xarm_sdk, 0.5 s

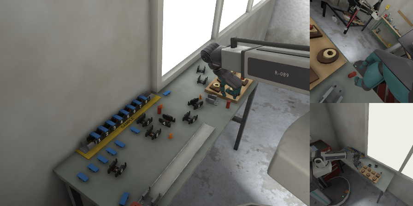R 508 -137 73, 0 0 -100, -83 -55 0, 13, tips 15 25 122, 15 70 123, 6 36 87, -9 31 78, -18 32 70. Base. Camera -45 686 761, 64 -46 -62, -59 -81 0
arm.set_servo_cartesian([508.4, -137.3, 73.3, -179.9, -0.1, -56.4])
arm.set_gripper_position(119)
arm.move_thumb(14.8, 25.0, 121.9)
arm.move_index(15.1, 69.9, 122.7)
arm.move_middle(6.3, 36.2, 86.6)
arm.move_ring(-8.5, 31.3, 78.4)
arm.move_little(-17.8, 32.0, 69.7)
base.move(0.0, 0.0, 0.0)

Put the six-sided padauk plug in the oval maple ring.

arm.set_servo_cartesian([509.9, -140.1, 39.2, -180.0, 0.4, -55.9])
arm.set_gripper_position(0)
arm.move_thumb(14.9, 36.5, 121.9)
arm.move_index(16.1, 58.4, 121.8)
arm.move_middle(6.3, 36.1, 86.6)
arm.move_ring(-8.5, 31.4, 77.6)
arm.move_little(-17.5, 32.0, 69.8)
base.move(0.0, 0.2, 0.0)
